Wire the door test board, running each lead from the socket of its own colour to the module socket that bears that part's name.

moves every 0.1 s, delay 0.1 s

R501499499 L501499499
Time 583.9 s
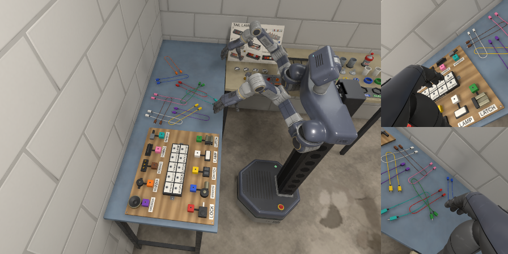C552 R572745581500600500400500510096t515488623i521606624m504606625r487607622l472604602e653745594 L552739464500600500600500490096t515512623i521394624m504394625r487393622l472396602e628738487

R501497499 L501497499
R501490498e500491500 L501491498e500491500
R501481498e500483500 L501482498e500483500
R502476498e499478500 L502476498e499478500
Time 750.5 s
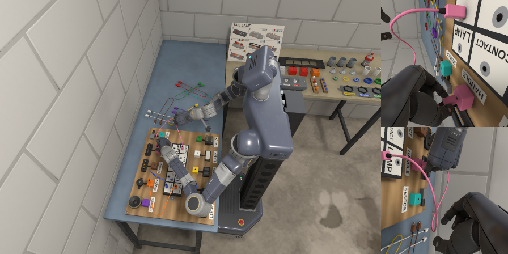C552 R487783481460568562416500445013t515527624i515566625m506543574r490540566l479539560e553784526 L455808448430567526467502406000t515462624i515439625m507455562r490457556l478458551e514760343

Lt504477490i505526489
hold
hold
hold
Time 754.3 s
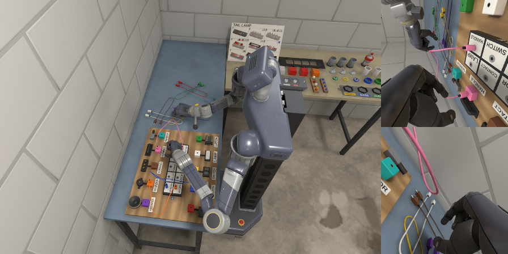C552 R485801508470584545408462511013t515527624i515566625m506543574r490540566l479539560e582782534 L473787429431568524468501405013t515473624i515433626m506456574r490460566l478461560e531750323

R507507517480519511500e504487516 L496494557497499498500
R507507516480519512500e502485517 L495494563498500496500
R507506515479518512500e502484516 L495491563498501494500
R509506515479518512500e502485515 L496489562499502494500e456488560
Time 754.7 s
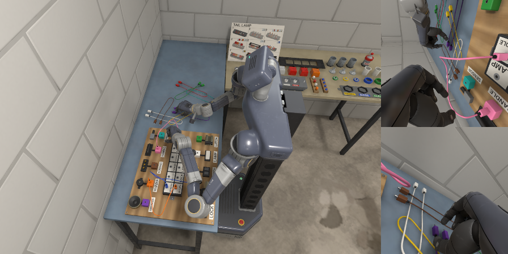C552 R487804515465590526424456549013t515527624i515566625m506543574r490540566l479539560e585777540 L472783452434572520469498405013t515473624i515433626m506456574r490460566l478461560e510755342

R509505515480519512500e501486514 L496487562500502495500e464484559
R509501515481520512500e501489510 L496487559500502496500e473484557
R508498515481521512500e502493505 L496489554500502497500e482486552
R508495514482521512500e504497501 L497492540e490490539
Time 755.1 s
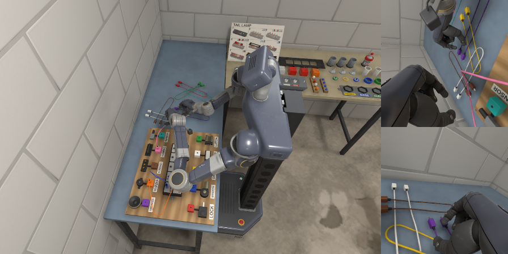C552 R490807521453588510451465579013t515527624i515566625m506543574r490540566l479539560e587770546 L470778479441578520466499406013t515473624i515433626m506456574r490460566l478461560e494749369

R508492514483521512500e504498500 L498494526501501500500e495494525
R508491514483521512500e503499501 L499496511e499497511
R508492514484522512500e504502498
R508493514484522512500e508510489 L500500498
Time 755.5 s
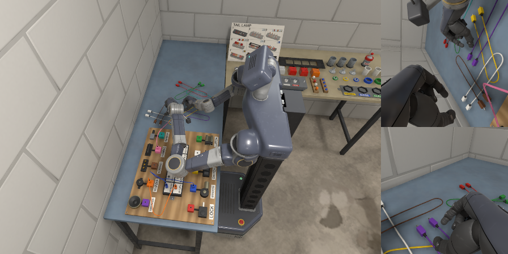C552 R492804528440580504485483597013t515527624i515566625m506543574r490540566l479539560e589769547 L469776493442579521465499406013t515473624i515433626m506456574r490460566l478461560e491745382

R507495513485521511500e510516482
R507501511491518506500
R506508507497515501500 L501499499
R504512503501511497500
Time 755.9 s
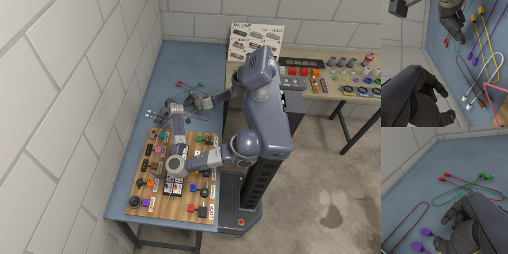C552 R495802534431571509517504598013t515527624i515566625m506543574r490540566l479539560e592774541 L469776492442579522465500406013t515473624i515433626m506456574r490460566l478461560e491745381

R503511500504506495500
R502507499
R501502499501501499500
hold
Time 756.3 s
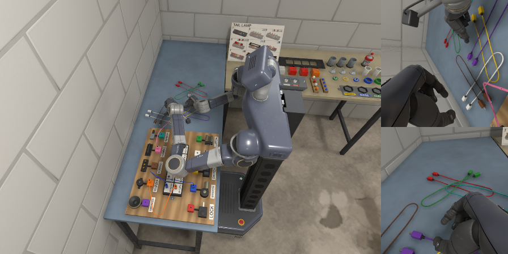C552 R496807536436574519528500596013t515527624i515566625m506543574r490540566l479539560e589779537 L469776492442579522465500406013t515473624i515433626m506456574r490460566l478461560e491745381

hold
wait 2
R501499498
R501499497 L500499498
hold
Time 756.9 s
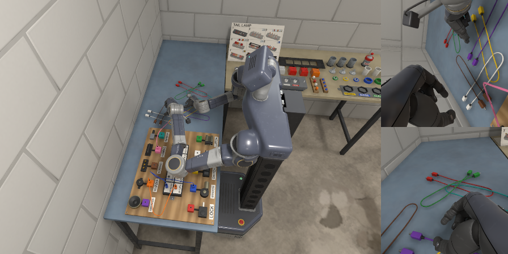C552 R496807536436574519529500596013t515527624i515566625m506543574r490540566l479539560e588779537 L469776492442579522465500406013t515473624i515433626m506456574r490460566l478461560e491745381

L501499498
hold
hold
R496502501
R489506504
